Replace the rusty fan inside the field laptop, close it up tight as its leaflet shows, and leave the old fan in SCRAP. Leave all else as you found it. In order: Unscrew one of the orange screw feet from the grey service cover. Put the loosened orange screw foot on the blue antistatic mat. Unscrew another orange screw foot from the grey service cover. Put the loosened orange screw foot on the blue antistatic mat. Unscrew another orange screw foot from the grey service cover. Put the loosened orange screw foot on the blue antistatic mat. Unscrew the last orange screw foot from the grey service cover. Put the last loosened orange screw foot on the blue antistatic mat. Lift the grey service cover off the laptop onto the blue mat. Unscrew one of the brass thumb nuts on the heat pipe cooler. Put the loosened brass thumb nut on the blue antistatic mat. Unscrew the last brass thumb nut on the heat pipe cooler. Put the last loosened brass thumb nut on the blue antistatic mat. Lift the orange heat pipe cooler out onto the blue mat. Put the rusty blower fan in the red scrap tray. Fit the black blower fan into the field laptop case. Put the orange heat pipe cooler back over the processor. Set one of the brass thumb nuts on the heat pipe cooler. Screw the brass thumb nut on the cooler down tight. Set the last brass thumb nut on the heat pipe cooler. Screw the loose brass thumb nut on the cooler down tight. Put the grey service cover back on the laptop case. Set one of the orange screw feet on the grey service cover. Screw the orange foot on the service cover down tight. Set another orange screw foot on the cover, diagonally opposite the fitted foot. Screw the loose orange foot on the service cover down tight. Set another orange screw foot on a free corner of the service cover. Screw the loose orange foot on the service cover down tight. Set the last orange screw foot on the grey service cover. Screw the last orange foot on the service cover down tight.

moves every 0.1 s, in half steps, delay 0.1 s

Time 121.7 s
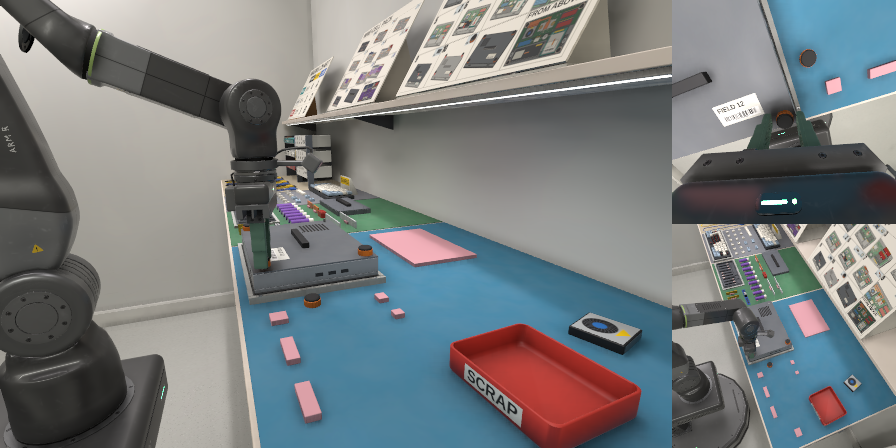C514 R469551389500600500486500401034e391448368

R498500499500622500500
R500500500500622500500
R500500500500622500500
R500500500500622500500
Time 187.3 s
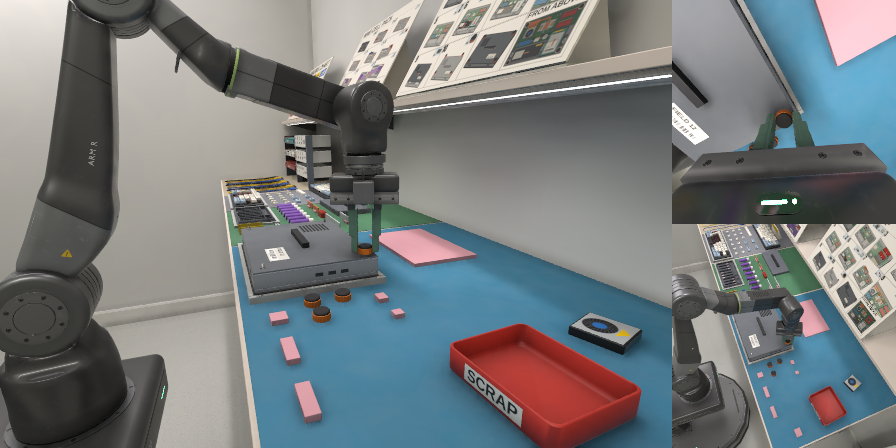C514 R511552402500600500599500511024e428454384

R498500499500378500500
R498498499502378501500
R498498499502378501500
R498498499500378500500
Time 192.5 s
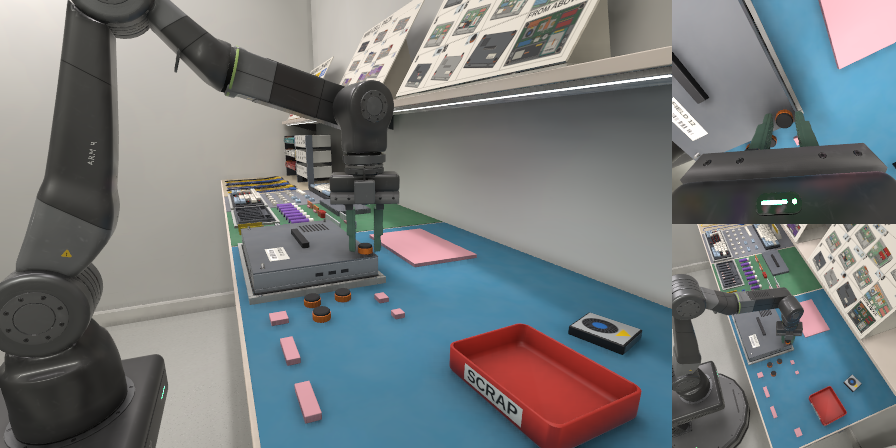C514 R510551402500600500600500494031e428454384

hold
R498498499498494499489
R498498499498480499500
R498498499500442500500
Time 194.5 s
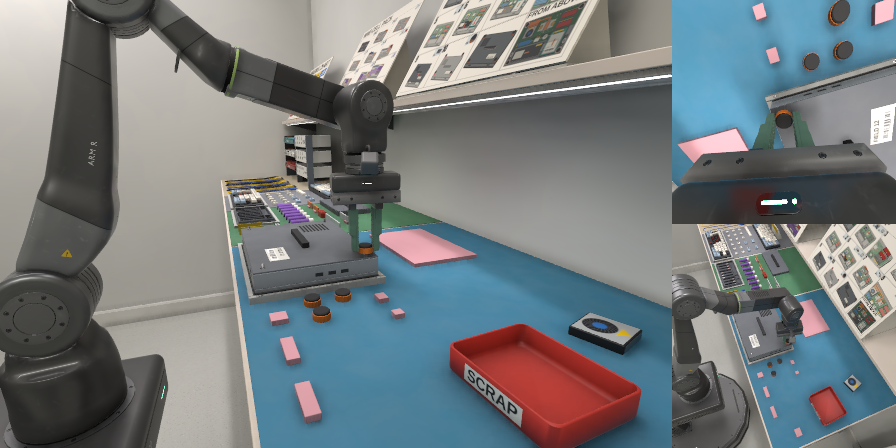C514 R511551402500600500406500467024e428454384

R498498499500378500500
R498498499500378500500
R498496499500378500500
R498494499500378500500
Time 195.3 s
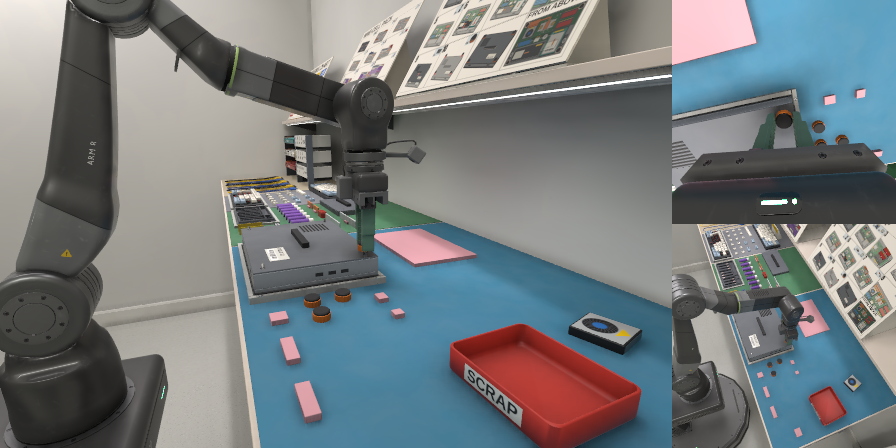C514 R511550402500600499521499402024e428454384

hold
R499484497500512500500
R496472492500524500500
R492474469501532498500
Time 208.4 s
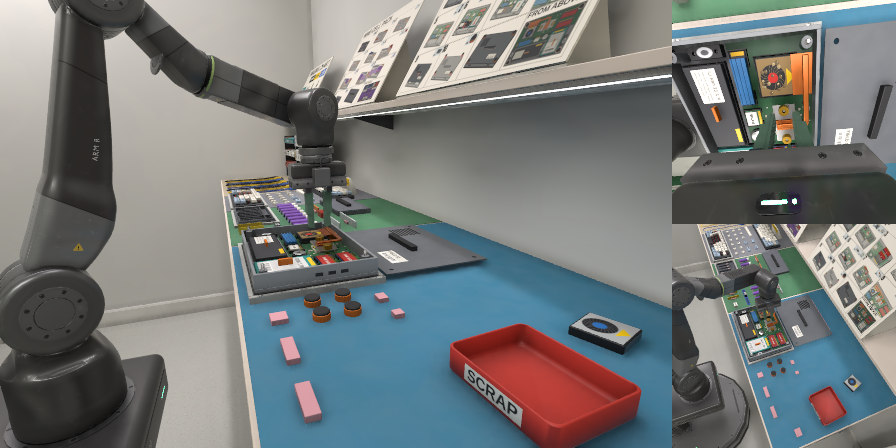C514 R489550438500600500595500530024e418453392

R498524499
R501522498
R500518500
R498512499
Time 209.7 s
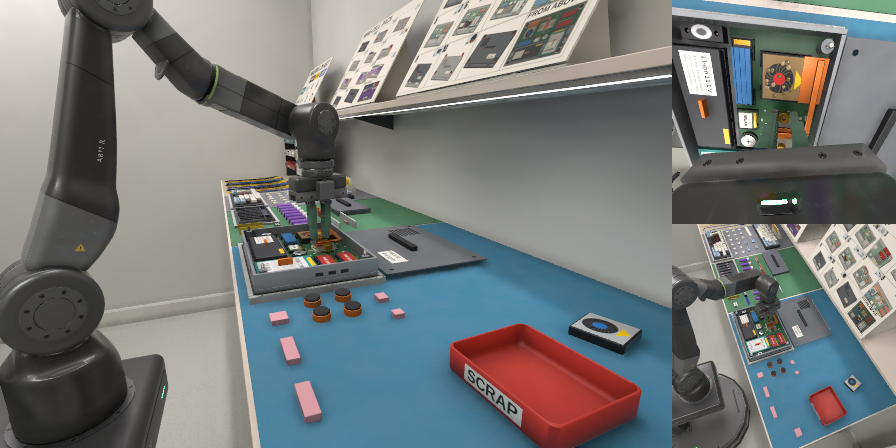C514 R489556438500600500576500565016e420454394

R498498499500378500500
R498498499500378500500
R498498499500378500500
R497498497500378500500
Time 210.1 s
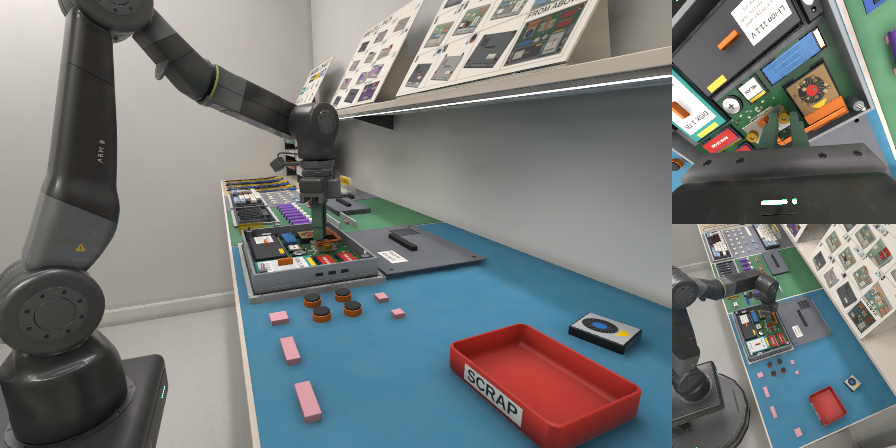C514 R489556438500600500497500600016e420454394

R497498497500378500500
R497498497500378500500
R497498497500378500500
R497498497500378500500
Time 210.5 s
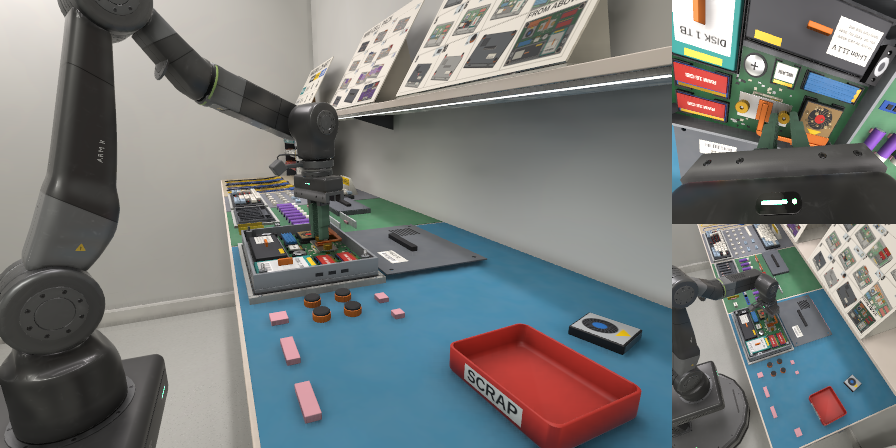C514 R489556438500600500420500560016e420454394

R498498495499378502500
R499498496499378502500
R499498496500378500500
R499498496500378500500
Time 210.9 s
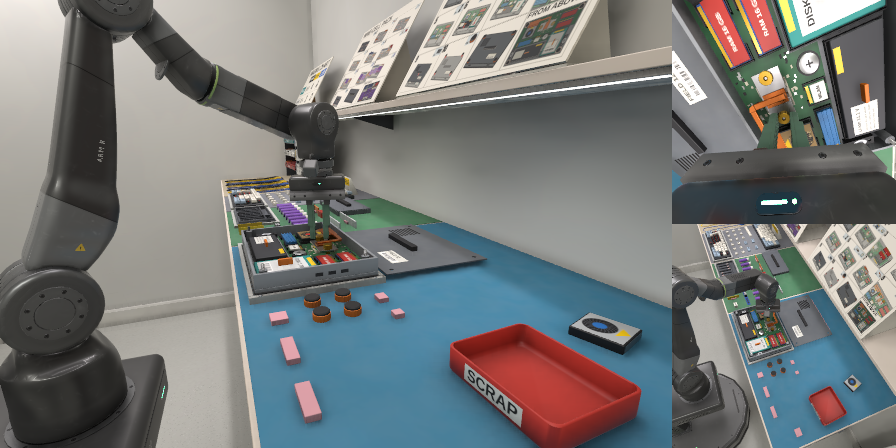C514 R489556438500600500403500475016e420454394

R499498496500378500500
R501498496500378500500
R501498496501378498500
R501498496501378498500
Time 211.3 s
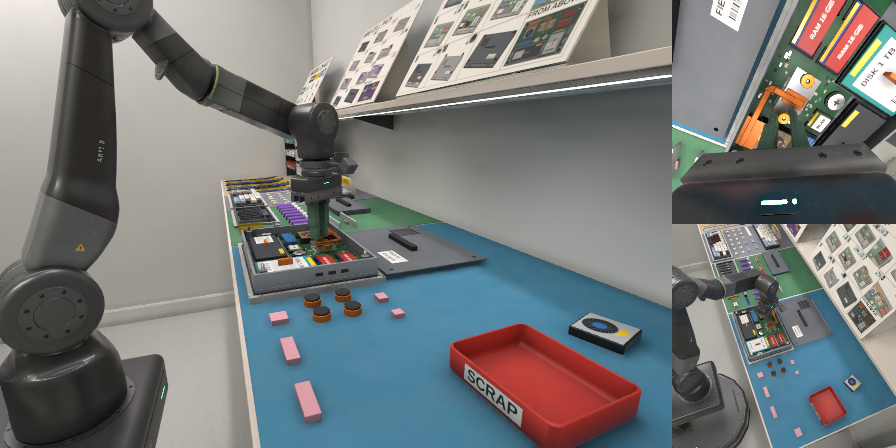C514 R489556438499600500459500409016e420454394

R501498496501378498500
R501498496501378498500
R501498496501386498500
R501498498500428500500
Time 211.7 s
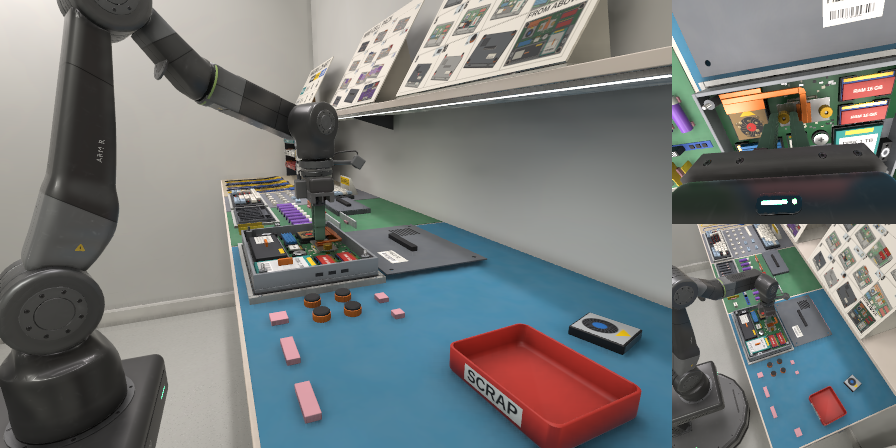C514 R489556438500600500543500410016e420454394

R503498499500472500500
hold
hold
R501500498500500500500
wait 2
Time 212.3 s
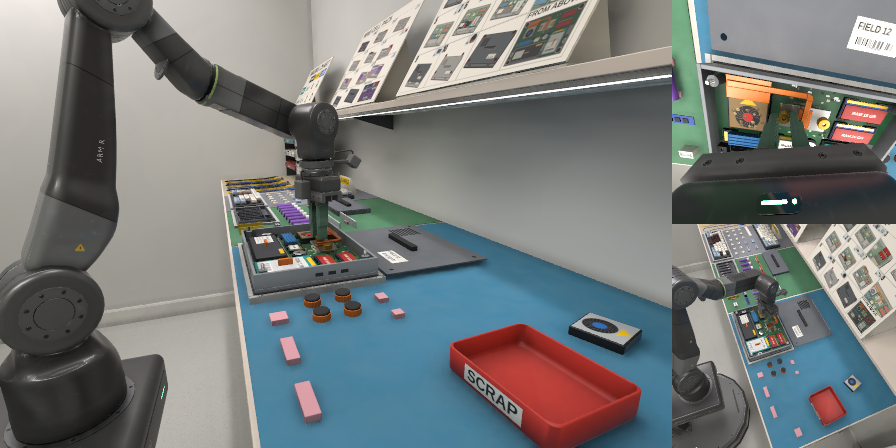C514 R489556438499600500555500416016e420454394

hold
R501500498500500500500
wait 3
R500498500500502500510
R501498498501508498506
R503498499501522498500
R501498498501560498500
R498498499500598500500
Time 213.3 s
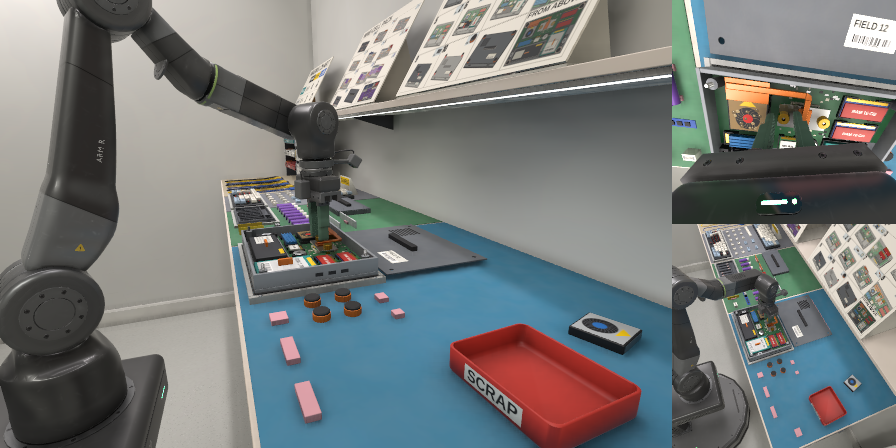C514 R489556438500600500544500410026e420454394

R498498499500618500500
R500500500500622500500
R500500500500622500500
R498498499500622500500
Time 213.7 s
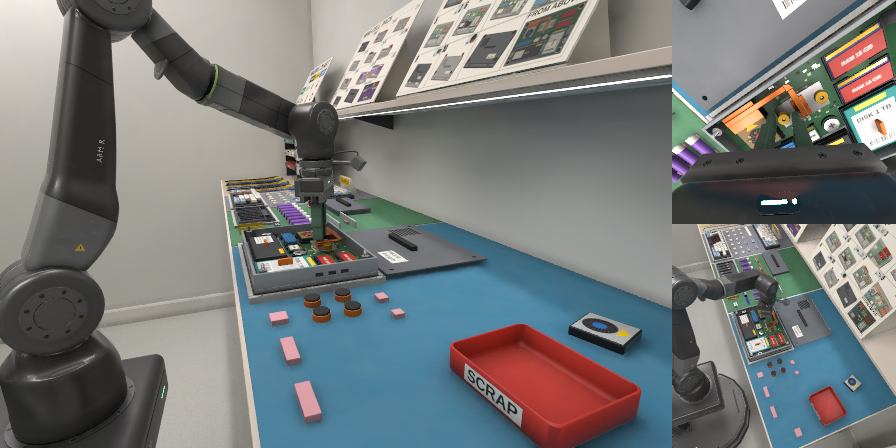C514 R489556438500600500461500408022e420454394

R499498497500622500500
R499500497500622500500
R501500498500622500500
R500500500500622500500
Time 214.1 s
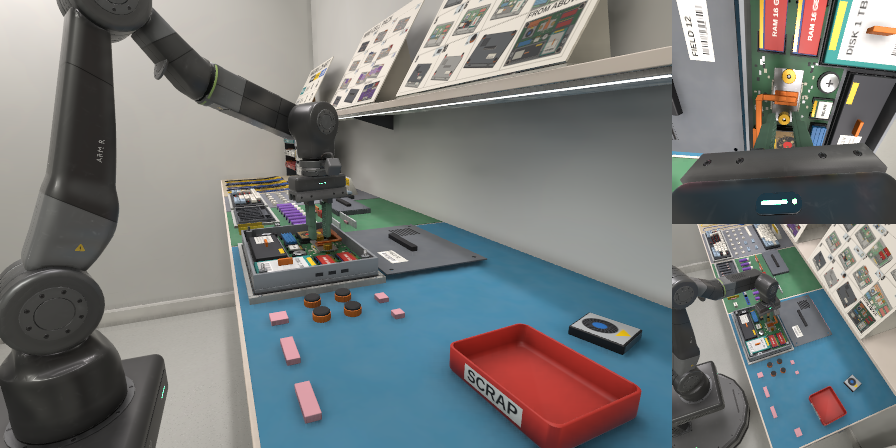C514 R489556438500600500404500473022e420454394

R498498499500622500500
R498498499500622500500
R499498497500622500500
R501500498500622500500
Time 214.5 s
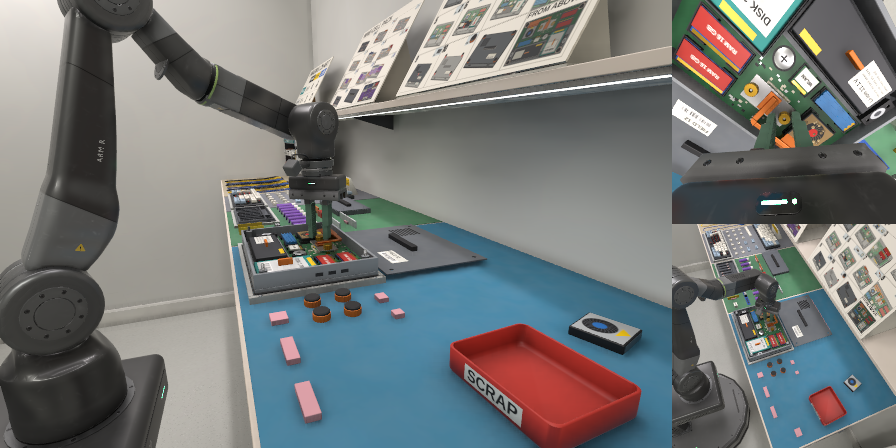C514 R489556438500600500419500558022e420454394

R498500499500622500500
R498498499500622500500
R498498499500622500500
R501498498501622498500
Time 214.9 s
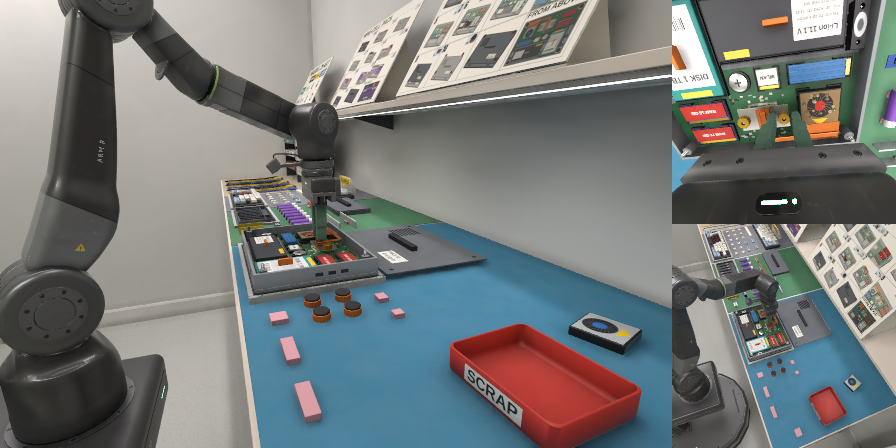C514 R489556438500600500494500600022e420454394

R499500497501622498500
R498498499500622500500
R498498499502622501500
R501500498500622500500
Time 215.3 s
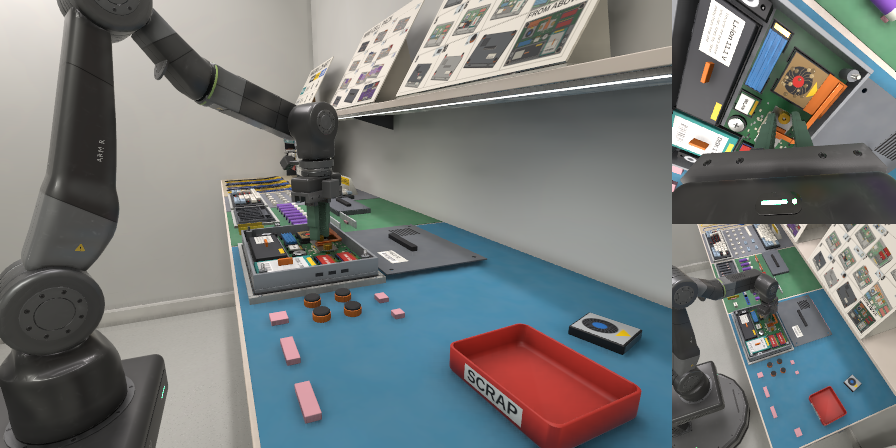C514 R489556438500600500574500567022e420454394

R499500497500622500500
R500498500501622498500
R498498499501622498500
R498498499500614500500
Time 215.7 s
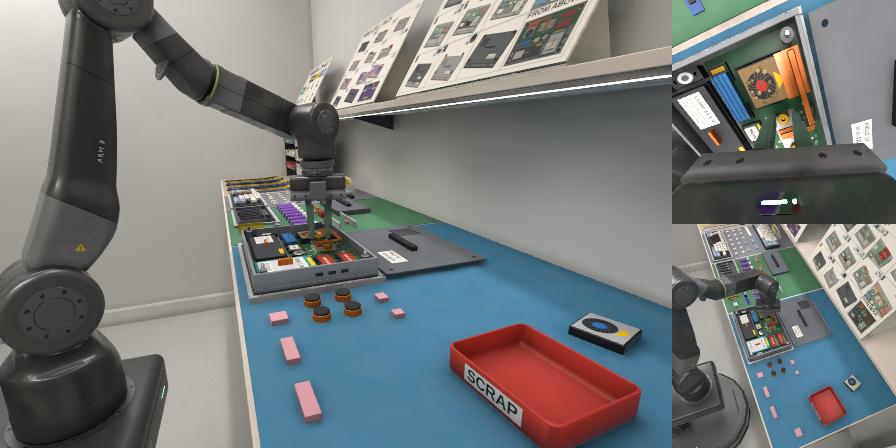C514 R489556438500600500599500483022e420454394

R498500499500572500500
hold
R499498497500504500500
hold
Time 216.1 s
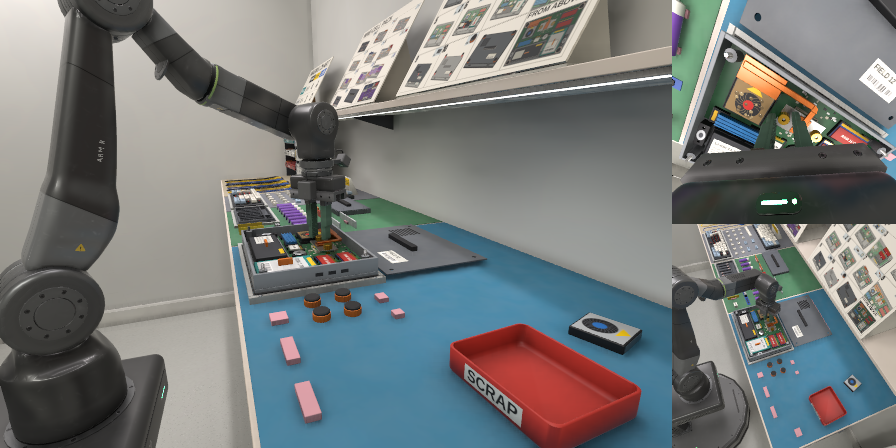C514 R489556438500600500583500444022e420454394

R501498498500498500490
R500500500500494500500
R498500499500482500500
R498498499500442500500
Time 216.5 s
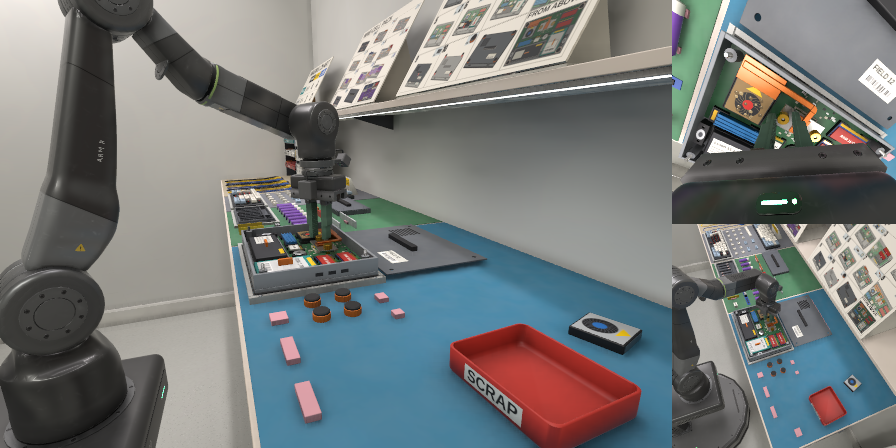C514 R489556438500600500584500446022e420454394

R499498497500400500500
R501498498500382500500
R501498498500378500500
R501498498502378501500
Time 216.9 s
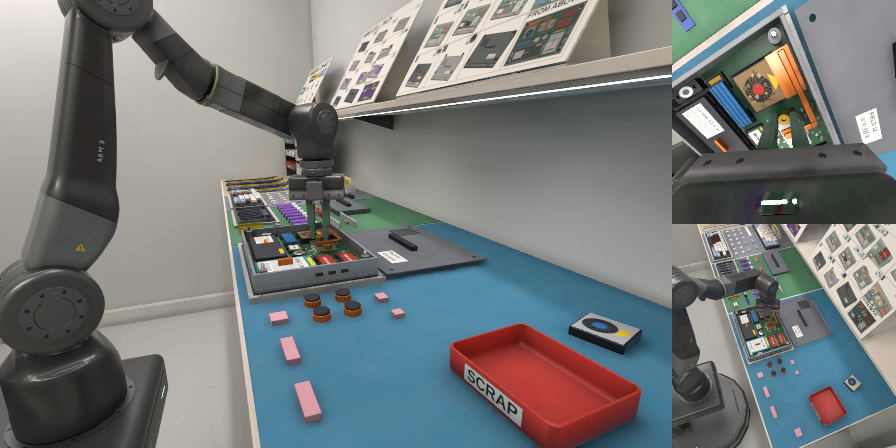C514 R489556438500600500599500514017e420454394

R501498498502378501500
R501498498500378500500
R501498498501378498500
R501498498501378498500
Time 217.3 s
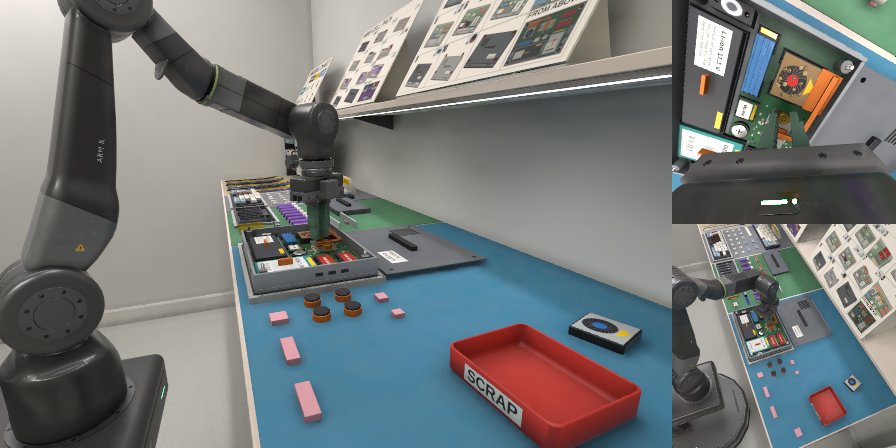C514 R489556438500600500551500586017e420454394

R501498498500378500500
R501498498500378500500
R501498498501378498500
R501498498501378498500
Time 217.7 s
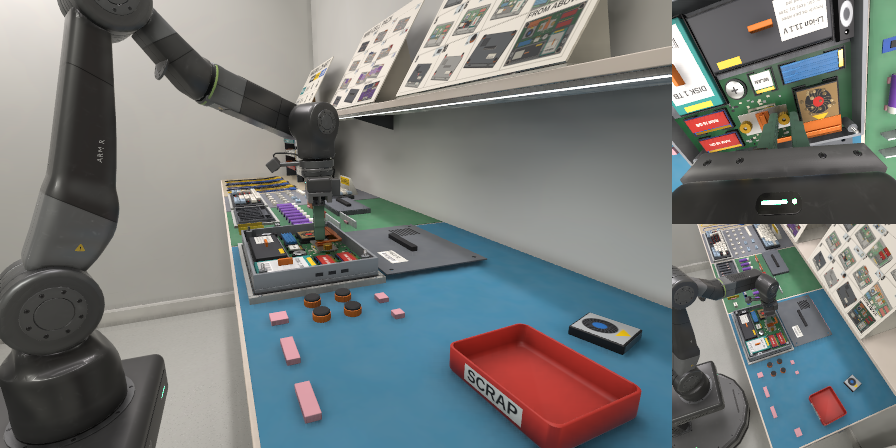C514 R489556438499600500465500593017e420454394

R501498498501378498500
R501498498498378499500
R501498498498378499500
R501498498500378500500
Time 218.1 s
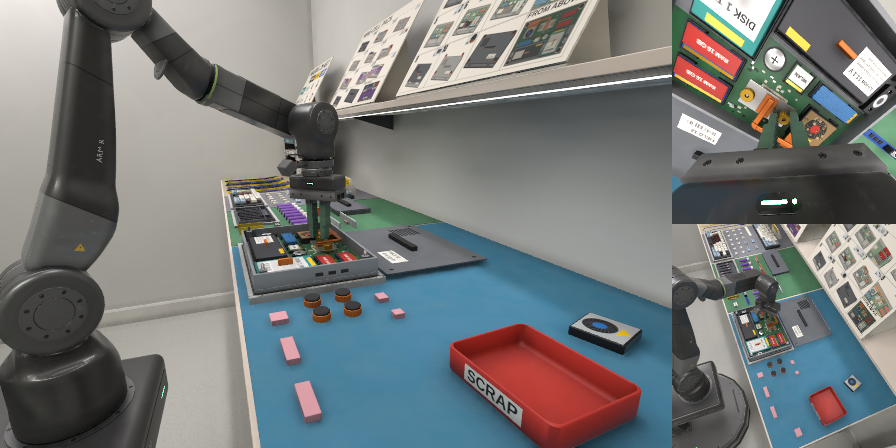C514 R489556438500600500405500531017e420454394

R501498498501378498500
R501498498501378498500
R501498498500378500500
R501498498500378500500
